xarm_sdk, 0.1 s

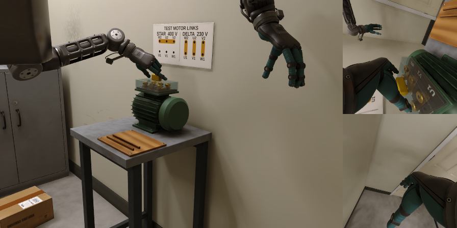R 629 -67 277, 3 3 -100, -7 -100 -3, 96, tips 15 -12 123, 21 106 124, 4 106 125, -13 107 122. L 534 498 212, 69 17 -70, -25 97 -1, 64, tips 15 7 124, 15 -101 125, 6 -44 74, -10 -40 66. Base. Camera 31 -580 370, 46 85 -26, 88 -47 2
right.set_servo_cartesian([629.0, -67.3, 276.9, -178.3, -1.8, -4.0])
right.set_gripper_position(850)
right.move_thumb(14.9, -12.0, 123.1)
right.move_index(21.1, 105.7, 124.2)
right.move_middle(3.9, 106.3, 125.3)
right.move_ring(-12.6, 106.7, 121.6)
left.set_servo_cartesian([534.3, 497.9, 212.3, -178.9, 45.5, -164.5])
left.set_gripper_position(565)
left.move_thumb(14.5, 6.6, 124.3)
left.move_index(14.5, -100.6, 125.3)
left.move_middle(6.2, -43.8, 74.0)
left.move_ring(-9.8, -40.4, 65.6)
base.move(0.0, 0.0, 0.0)

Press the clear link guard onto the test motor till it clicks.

right.set_servo_cartesian([628.7, -67.1, 276.9, -178.3, -1.8, -4.0])
left.set_servo_cartesian([526.6, 496.9, 226.6, -179.0, 45.6, -164.5])
left.set_gripper_position(567)
left.move_thumb(14.4, 6.4, 124.5)
left.move_index(14.6, -100.8, 124.9)
left.move_middle(6.2, -43.4, 73.4)
left.move_ring(-9.9, -39.9, 65.5)
base.move(0.1, 0.0, 0.0)
